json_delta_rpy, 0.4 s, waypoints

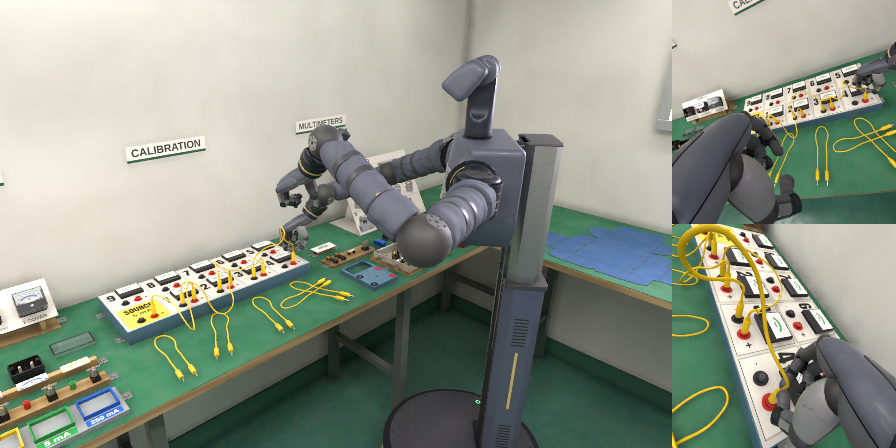R 596 -110 83, -2 24 -97, 100 9 0, 0, tips 18 37 106, 19 53 108, 7 43 68, -10 40 60, -21 40 54. L 475 247 371, -8 -19 -98, -93 37 0, 13, tips 17 -27 106, 17 -67 107, 7 -43 74, -10 -40 66, -21 -39 60. Base. Camera 226 1313 776, 14 -92 -37, -99 -15 0

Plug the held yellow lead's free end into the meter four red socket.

{"right": {"position": {"x": -0.3, "y": 0.1, "z": -10.4}, "thumb": {"thumb_x": 0.0, "thumb_y": 7.5, "thumb_z": -4.0}, "index": {"index_x": 1.1, "index_y": -8.0, "index_z": -5.0}, "middle": {"middle_x": 0.0, "middle_y": 0.5, "middle_z": -3.5}, "ring": {"ring_x": 0.0, "ring_y": 1.1, "ring_z": -2.8}, "little": {"little_x": -0.4, "little_y": 1.6, "little_z": -3.0}}, "left": {"thumb": {"thumb_x": 0.4, "thumb_y": 0.4, "thumb_z": 0.3}, "index": {"index_x": -0.2, "index_y": -0.4, "index_z": 0.1}, "middle": {"middle_x": 0.0, "middle_y": -0.1, "middle_z": -0.3}, "ring": {"ring_x": 0.0, "ring_y": 0.1, "ring_z": 0.0}, "little": {"little_x": 0.6, "little_y": -0.1, "little_z": -0.5}}}
